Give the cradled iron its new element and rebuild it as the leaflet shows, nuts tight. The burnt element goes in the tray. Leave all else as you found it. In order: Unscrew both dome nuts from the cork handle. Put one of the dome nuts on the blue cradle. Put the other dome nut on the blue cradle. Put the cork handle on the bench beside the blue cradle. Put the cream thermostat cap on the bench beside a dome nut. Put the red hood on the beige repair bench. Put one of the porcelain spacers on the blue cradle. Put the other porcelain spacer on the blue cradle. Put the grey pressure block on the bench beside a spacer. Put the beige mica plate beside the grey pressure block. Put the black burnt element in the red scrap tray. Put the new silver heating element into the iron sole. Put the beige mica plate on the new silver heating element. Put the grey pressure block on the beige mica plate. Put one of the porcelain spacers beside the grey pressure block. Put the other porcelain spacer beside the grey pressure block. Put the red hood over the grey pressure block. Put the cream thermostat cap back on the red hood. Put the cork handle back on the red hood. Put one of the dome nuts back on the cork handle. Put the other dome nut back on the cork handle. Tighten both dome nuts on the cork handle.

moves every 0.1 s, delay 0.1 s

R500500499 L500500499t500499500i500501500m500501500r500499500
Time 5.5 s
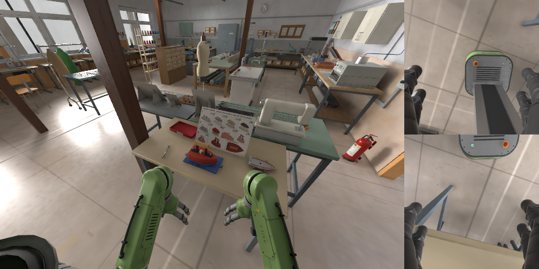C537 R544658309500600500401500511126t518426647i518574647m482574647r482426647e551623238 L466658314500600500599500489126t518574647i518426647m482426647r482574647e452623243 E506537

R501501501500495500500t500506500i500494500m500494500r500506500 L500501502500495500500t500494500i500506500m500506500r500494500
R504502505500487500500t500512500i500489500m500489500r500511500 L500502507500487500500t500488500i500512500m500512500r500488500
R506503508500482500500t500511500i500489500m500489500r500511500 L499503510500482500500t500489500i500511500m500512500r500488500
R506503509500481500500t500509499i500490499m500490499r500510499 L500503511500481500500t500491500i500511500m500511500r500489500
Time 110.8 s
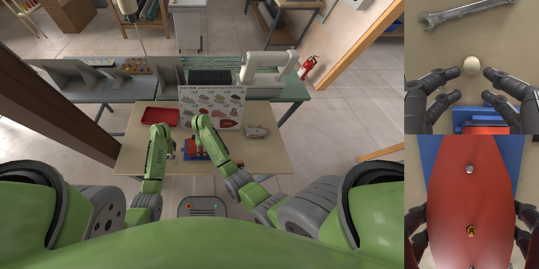C560 R500696339500600500503500400095t518443648i518554647m482557646r482441647e536639271 L453699329500600500499500600027t518522646i518479646m482479646r482521646e451641252 E500560

R500498499t500535497r500560489 Lt500502502i500496502m500495502r500505502
R500494499 Lt500506503r500510504
R500487499t500534497i500446488m500443489r500558489
R500477499t500532498i500448490m500445491r500556491 Li500498500
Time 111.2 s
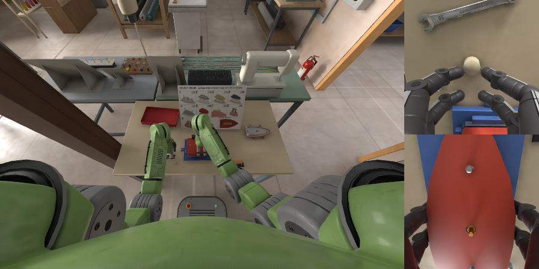C560 R500695339500600500503500400094t519444648i518554647m482557646r482441647e536638271 L453699329500600500499500600023t518520647i518481646m482481646r482519646e451641252 E500560

R501469499t500531499i500450491m500447492r500554492
R501465499t499529499i500451492m500449493r500552493
R500468499i500453492m500450493r500551493
R500479500t500528499
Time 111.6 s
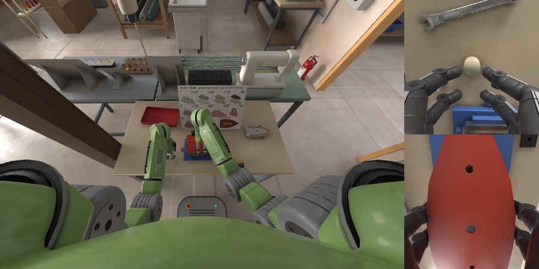C560 R500684339500600500503500400094t519444648i518554647m482557647r482441647e536636272 L453699329500600500499500600026t518521647i518479646m482479647r482520647e451641252 E500560

R500492499t500528499i500454493m500451494
hold
hold
R524499498t500527499m500452494r500550494 L517484505
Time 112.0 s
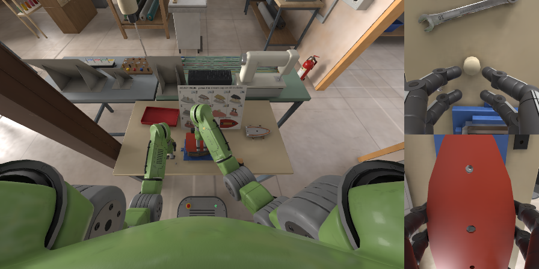C560 R500679339500600500503500400094t519444648i518554647m482557647r482441647e535634273 L453699329500600500499500600026t518521647i518479646m482479647r482520647e451641252 E500560

R547499496 L533470511
R558499495500501500500 L541464515
R557499495 L542468515
R557500495 L541477516
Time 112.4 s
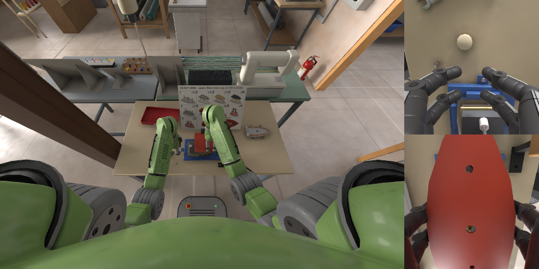C560 R515679338499600500503500400094t519444648i518554647m482557647r482441647e542635268 L464690333500600500499500600026t518521647i518479646m482479647r482520647e453638258 E500560

R556500496 L537488514
R556500496 L522495508
R555499496 L507498502501500499500
R555500495500501499500
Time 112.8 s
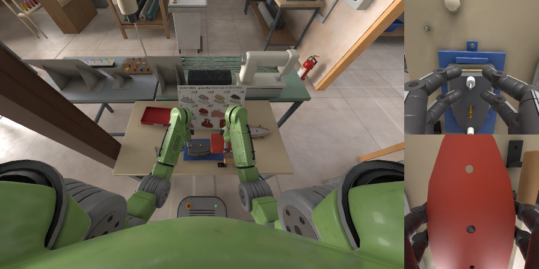C560 R538679336499600500502500400094t519444648i518554647m482557647r482441647e547635262 L478683339499600500499500600026t518521647i518479646m482479647r482520647e457635266 E500560

R555500495
R556501495
R555504495
R548518496
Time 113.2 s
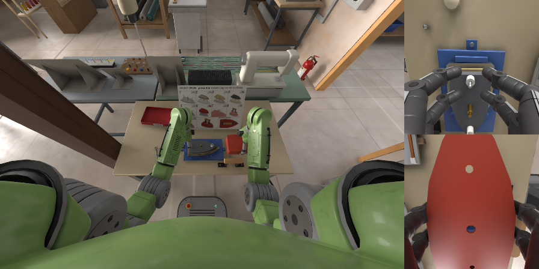C560 R562679335499600500502500400094t519444648i518554647m482557647r482441647e552634261 L478683339500600501499499600026t518521647i518479646m482479647r482520647e457636266 E500560

R539532497
R532541497500501499500
R525543497
R515532498
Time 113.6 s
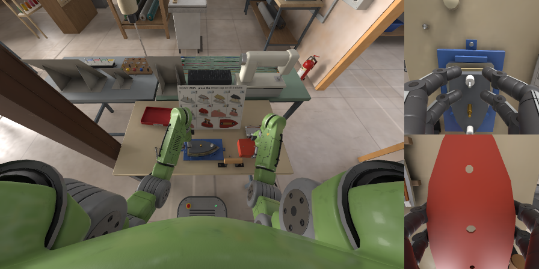C560 R580692333499600499501499400094t519444648i518554647m482557647r482441647e555637261 L478683339500600501499499600026t518521647i518479646m482479647r482520647e457636266 E500560

R505518499
R500507499
R499503499t499520501i500465497m500463498r500538498
Rt500507501i500488501m500487501r500513501
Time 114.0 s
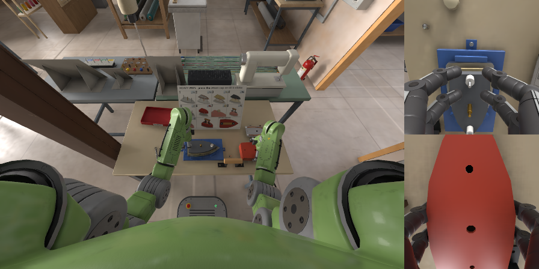C560 R584702333499600499501499400094t519444648i518554647m482557647r482441647e556640261 L478683339500600501499499600026t518521647i518479646m482479647r482520647e457636266 E500560

Rt500499500i500501500m500501500r500499500
Rt500499500i500501500m500501500r500499500
Rt500499500i500501500m500501500r500499500
Rt500498500i500502500m500502500r500498500
Rt500494499i500506500m500505500r500495500
Rt500493499i500509499m500507500r500493500
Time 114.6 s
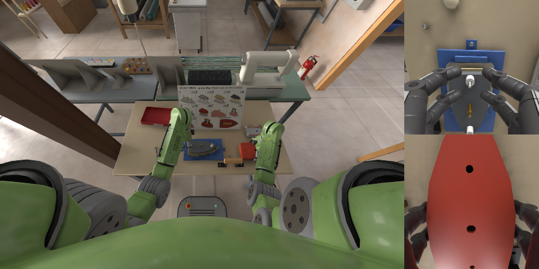C560 R584702333500600500501500400100t519441648i518557647m482560646r482438646e556640262 L478683339500600501499499600026t518521647i518479646m482479647r482520647e457636266 E500560

Rm500505500r500496500
Rm500502500r500500501
Rr500502500
hold
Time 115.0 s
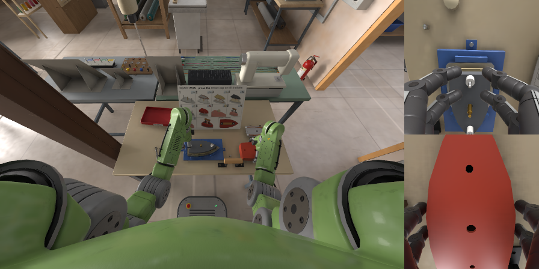C560 R584702333500600500501500400115t519434647i518565646m482566646r482433647e556640262 L478683339500600501499499600026t518521647i518479646m482479647r482520647e457636266 E500560

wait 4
R499499499 L498500499
R498499499
hold
hold
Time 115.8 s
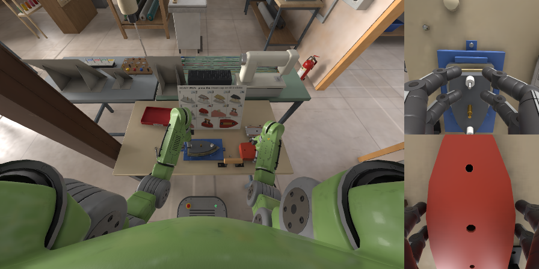C560 R584702333500600500501500400116t519434647i518566646m482566646r482434646e556640261 L478683339500600501499499600026t518521647i518479646m482479647r482520647e457636266 E500560

hold
R500490499 L500513498
R500481499 L500525497499501500500
R500477499 L500524497
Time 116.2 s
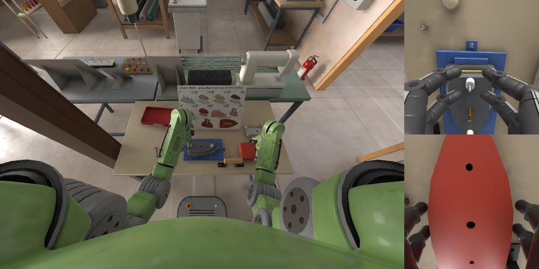C560 R584699333500600500501500400116t519434647i518566646m482566646r482434646e556640261 L478687339500600500499500600026t518521647i518479646m482479647r482520647e457636266 E500560

R500478499t500503500i500496500m500497500r500503500 L500514498t500496500i500502500m500503500r500497500
R499486499t500509500i500491500m500491500r500509500 L500506499t500494500i500505500m500505500r500495500
R499493499t500512500i500487500m500487500r500512500 Lt500494500m500505500r500495500
Ri500487500m500488500r500512500 Li500505500m500505500r500496500
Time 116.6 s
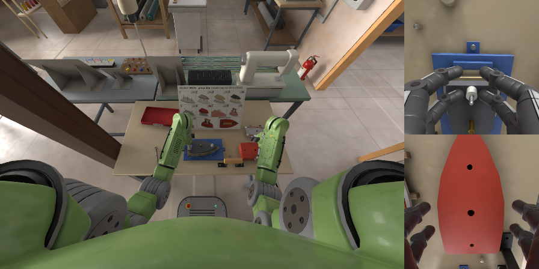C560 R584692333500600500501500400104t519440647i518560646m482561646r482440646e556638262 L478693339500600499500501600019t518516647i518482646m482482647r482517647e457638265 E500560

Rt500506500i500487500m500488500r500512500 Lt500497499i500503499m500504499r500496499
Rt500504500i500487500m500487500r500512500 Lt500492497i500510496m500511496r500489496
Rt500505500i500487500m500488500r500512500 Lt500501500i500501500m500501500r500499500
Rt500507500i500488500m500488500r500512500 Lt500502501
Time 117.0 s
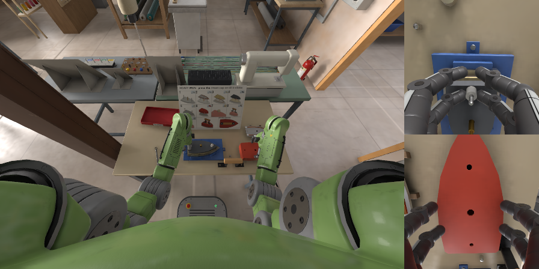C560 R584692333500600500501500400079t519449647i518544646m482545646r482455646e556638262 L478693339500600500500500600005t518510645i518489644m482486646r482514646e456639265 E500560

Rt500509500i500488500m500488500r500512500 L499499499
Rt500509500i500488500m500488500r500512500 L499494499m500501500r500499500
Rt500509500i500488500m500488500r500512500 L499488499t500501500
Rt500511500i500490500m500488500r500512500 L499478499
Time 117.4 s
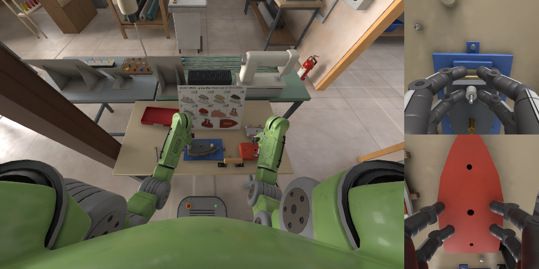C560 R584692333500600500501500400054t519459647i518530646m482531647r482469647e556638262 L478691339500600500500500600011t518513647i518486646m482485647r482515647e456638265 E500560

Rt500512500i500495500m500495500r500505500 L500472499
Rt500512500i500496500m500495500r500505500 L500480499m500502499
Rt500506500i500499500m500499500r500501500
Rt500508498i500485496m500485496r500515496 Lr500498499
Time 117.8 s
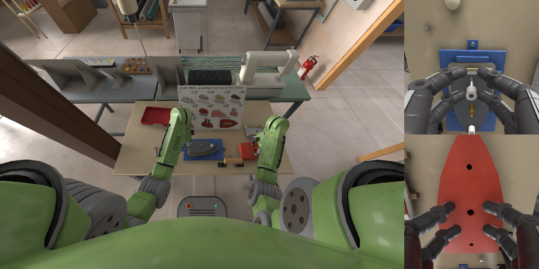C560 R584692333500600500501500400032t519473647i518522646m482523647r482477647e556638262 L478683339500600500500500600012t518514647i518486646m482485647r482515647e457636266 E500560

Rt500502500i500499500m500499500r500501500
R496499500t500505499i500495499m500495499r500505499 L496500500
R479496501t500502501i500506502m500506502r500494502 L479505506m500502499
R459492503 L461511512500499500500
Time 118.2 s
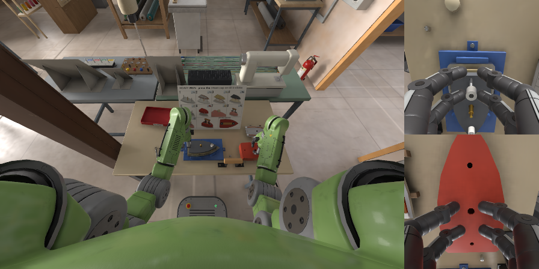C560 R582692333500600500501500400022t519478646i518516645m482517645r482483645e556638262 L476683339500600500500500600012t518514647i518486646m482485647r482514647e457636266 E500560

R449490504 L454520514r500498500
R448491504 L456529513m500503500
R448492503i500501500 L464538511501500500500r500497499
R449492503 L474541508r500497499
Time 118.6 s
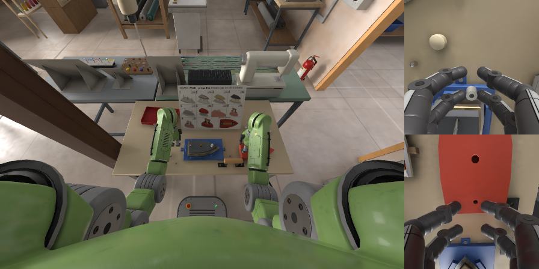C560 R562688335501600500501500400025t519479647i518520647m482521647r482479647e552638260 L459693345501600499499501600012t518514647i518486646m482486647r482515647e453637269 E500560

R450491504 L486532504
R450491504 L495518501
R450491503501500501500 L499509499r500497499
R450492503 L500503499t500503500i500497501m500500499r500500499
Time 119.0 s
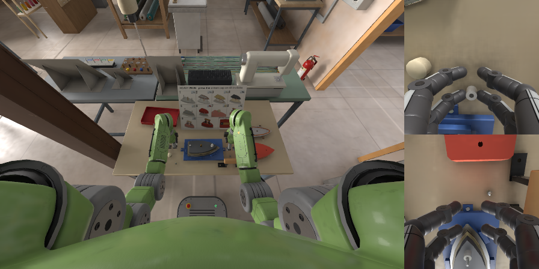C560 R539685337501600500501500400025t519479647i518521647m482521647r482479647e548637261 L453705347500600499499501600012t518514647i518486646m482486647r482514647e451640270 E500560

R453494504 Lt500508500i500492501m500493499r500507499
R459497503 Lt500508500i500492500m500491499r500509499
R476499501 L500500499i500494500r500508500
R492499500
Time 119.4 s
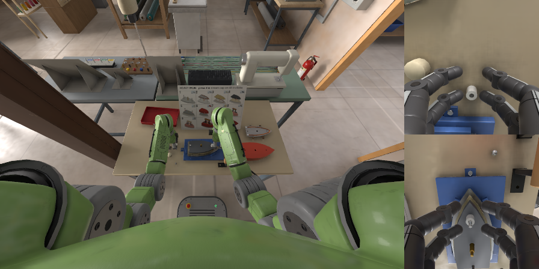C560 R521683339501600501501501400025t519479647i518521647m482521647r482479647e544636266 L453706347500600500499500600027t518522647i518479647m482479646r482521646e452640270 E500560

Lr500501501
R502499499500500500500
hold
R500499499
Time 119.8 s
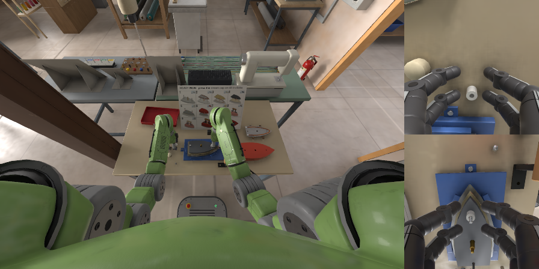C560 R521683339501600500501500400025t519479647i518521647m482521647r482479647e543636267 L453706347500600500499500600029t518523647i518478647m482477646r482523647e452640270 E500560

R499502499 L500499499
R500514500 L500496499
R500525501 L500492499
R500523501500500501500 L501486499
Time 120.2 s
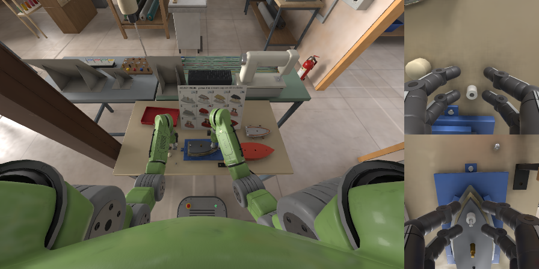C560 R521687339501600500501500400025t519479647i518521647m482521647r482479647e543637267 L453705347500600500499500600029t518523647i518478647m482477646r482523647e452640270 E500560

R500514500 L501483499
R501506498 L500488499
hold
R500500499
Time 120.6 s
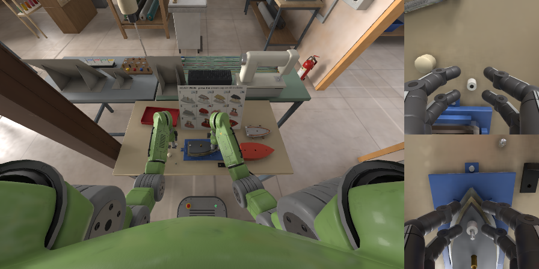C560 R520693339500600500501500400025t519479647i518521647m482521647r482479647e543639266 L453700347500600500499500600029t518523647i518478647m482477646r482523647e452639269 E500560

Rt500503500i500497500m500497500r500503500 Lt500503500i500497500m500498501r500503500
Rt500505500i500495500m500495500r500505500 Lt500508500i500491500m500492501r500508500
Rt500505500i500495500m500495500r500505500 Lt500513500i500486500m500487500r500513500
Rt500502500i500498500m500498500r500502500 Lt500516500i500483500m500483500r500517500
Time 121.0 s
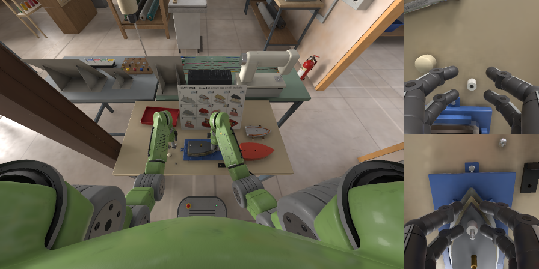C560 R520693340500600500501500400018t519483647i518518647m482518647r482482647e543639266 L453700347500600500499500600040t518528647i518472647m482472647r482528647e452639270 E500560

Rt500508497i500489496m500488496r500512496 Lt500517500i500482500m500482500r500518500
Rt500516493i500478490m500477490r500523490 Lt500518500i500482500m500481500r500519500
Rt500519491i500473486m500473486r500527486 Lt500515500i500485500m500485500r500515500
Rt500494503i500507504m500501501r500499501 Lr500510499
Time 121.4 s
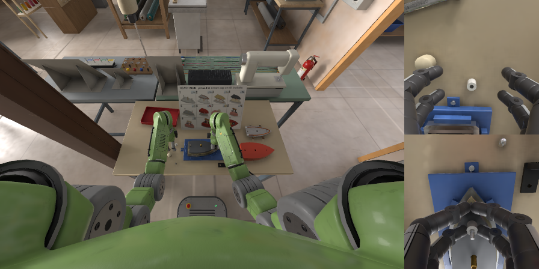C560 R520693340500600500501500400000t519493643i518505642m482513645r482488645e543639266 L453700347500600500499500600083t518550647i518451647m482451647r482549647e452639270 E500560

R501499499r500498502
Ri500510504r500497502
Ri500505502m500500501
Ri500502500
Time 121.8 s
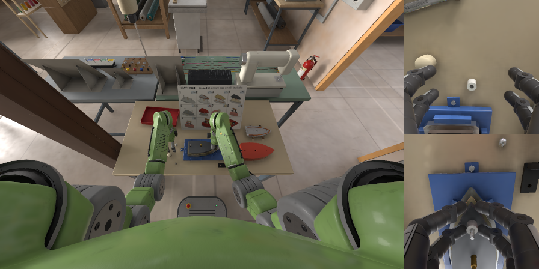C560 R520693340500600500501500400011t519486647i518513646m482515647r482485647e543639266 L453700347500600500499500600095t518556647i518445647m482445647r482556646e452639270 E500560

hold
hold
Rm500499500r500501500
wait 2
Rm500499499
Rr500501499
R501495499
R501488499m500498499
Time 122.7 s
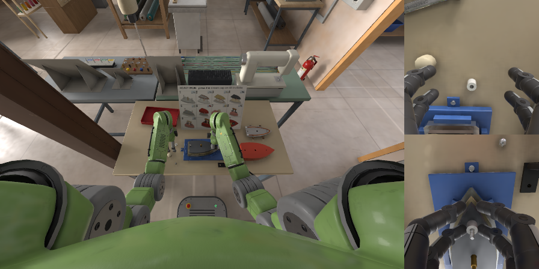C560 R520692340500600500501500400012t519486647i518514646m482515647r482485647e543639266 L453700347500600500499500600095t518556647i518445647m482445647r482556646e452639270 E500560

R500478499
R500472499
R500479499r500502500
Rm500498500
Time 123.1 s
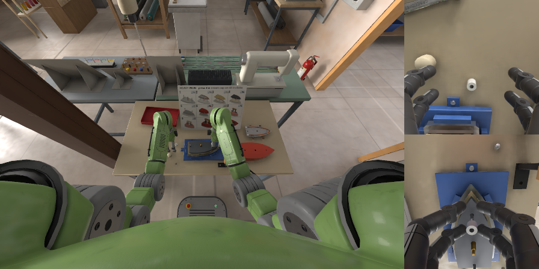C560 R520683340499600501501501400012t519486647i518514646m482514646r482485647e543637267 L453700347500600500499500600095t518556647i518445647m482445647r482556646e452639270 E500560

L500499499
Rr500502499
hold
Rr500502499
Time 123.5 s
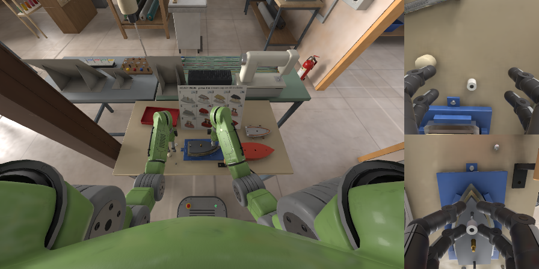C560 R520683340500600500501500400012t519486647i518514646m482514647r482485647e543636267 L453700347500600500499500600095t518556647i518445647m482445647r482556646e452639270 E500560

Rr500502499 L501499499
R501500499
L501499499
Rr500502499
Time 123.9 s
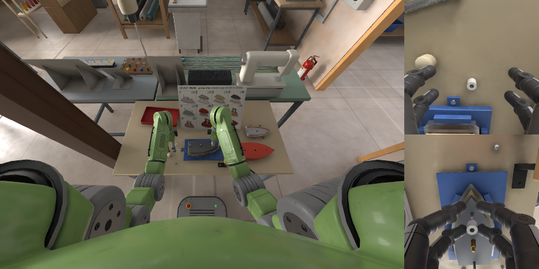C560 R521683340500600500501500400012t519486647i518514646m482515647r482486646e543636267 L453700347500600500499500600095t518556647i518445647m482445647r482556646e452639270 E500560

Rm500497499
Rr500503499
R502499499 L501498499
R515500505r500503500 L511487497
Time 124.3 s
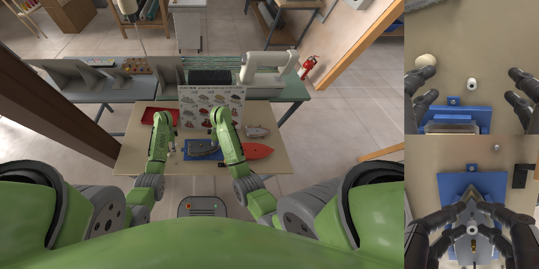C560 R521683340500600500501500400012t519486647i518514646m482514647r482486646e543636267 L453700347500600500499500600095t518556647i518445647m482445647r482556646e452639270 E500560

R532501513 L525472495
R541508516 L535466493
R542515516500500499500 L540468492
R538524515 L543476492
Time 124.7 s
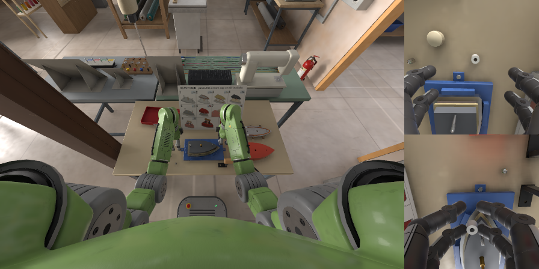C560 R534685345499600500501500400012t519486647i518514646m482514647r482486647e546636270 L464689345500600501499499600096t518556647i518445647m482445647r482556646e454637269 E500560

R533530514m500497498 L546483492
R527534511r500503499 L547491491
R523535509 L548497490
R514527505m500497499 L545500490
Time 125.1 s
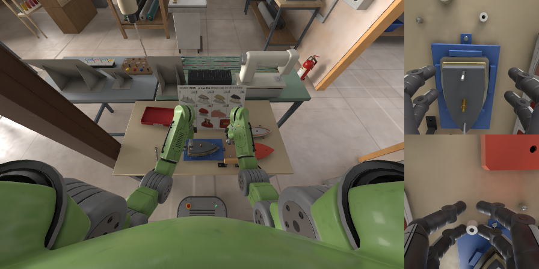C560 R547699351500600499501499400012t519486647i518514646m482514646r482486647e549638274 L484683342500600500499500600096t518556647i518445647m482445647r482556646e459635270 E500560

R505516501r500503498 L541501491
R501507499 L527500494
R499502499t500498500i500502501m500499500r500501499
Rt500493500i500507500m500505500r500494499
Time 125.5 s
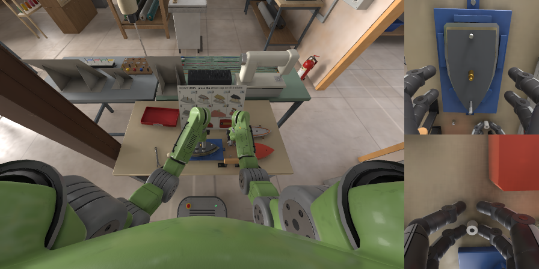C560 R550705352500600499501499400012t519486647i518514646m482514646r482486646e549639275 L498683339500600500499500600096t518556647i518445647m482445647r482556646e464635271 E500560

R499500499t500492500i500508500m500508500r500491499
Ri500507500m500508500r500491500
Rt500497500r500495501
hold
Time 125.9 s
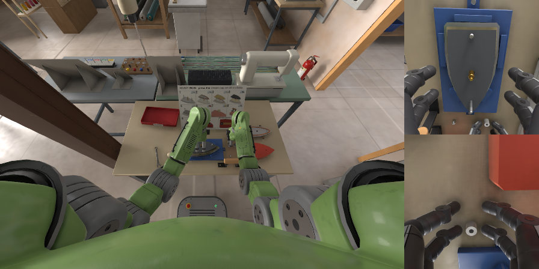C560 R550706352500600500501500400028t519478647i518522647m482522646r482478646e550639275 L498683339500600500499500600096t518556647i518445647m482445647r482556646e464635271 E500560

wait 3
R499499499
hold
R499499500
hold
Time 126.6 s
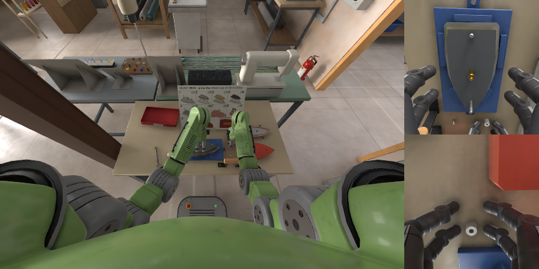C560 R550706352500600500501500400030t519477647i518523647m482523646r482477646e550639275 L498683339500600500499500600096t518556647i518445647m482445647r482556646e464635271 E500560

R499499499
L499499499
L499500499
R500496499 L499515499501499500500
R500493499 L499532499501498500500
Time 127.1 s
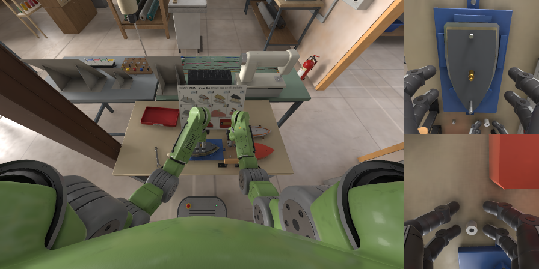C560 R549705352500600500501500400030t519477647i518523647m482523646r482477646e549639275 L498684339500600500499500600096t518556647i518445647m482445647r482556646e464635271 E500560

R500488499 L499534498
R499483499 L499525499
R499486499 L499513499
L500504499
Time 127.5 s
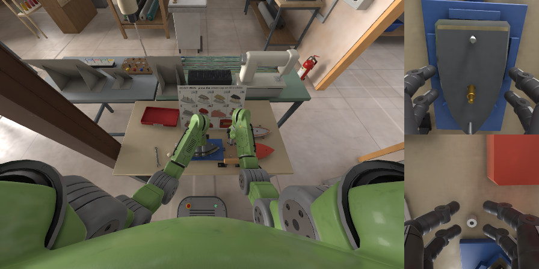C560 R549700352501600500501500400030t519477647i518523647m482523646r482477646e549639274 L498696339500600500497500600096t518556647i518445647m482445647r482556646e463639270 E500560

hold
R500499500 Lt500497500r500498501
L499499499t500491500i500506500m500506500r500492501
Lt500487500i500511500m500511500r500488500
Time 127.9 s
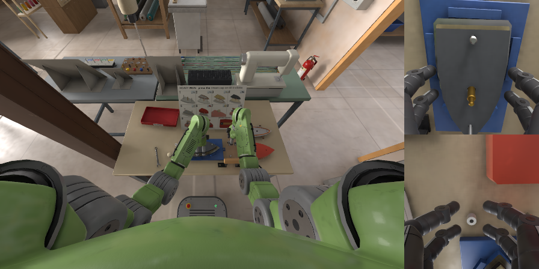C560 R549699352500600500501500400030t519477647i518523647m482523646r482477646e549638275 L498697339500600501497499600094t518555647i518445647m482445647r482555647e463639270 E500560

Lr500489500
Lt500503500i500501500m500501500r500499500
Lt500492500i500518499m500516499r500484499
Lt500476497i500539493m500537493r500464493
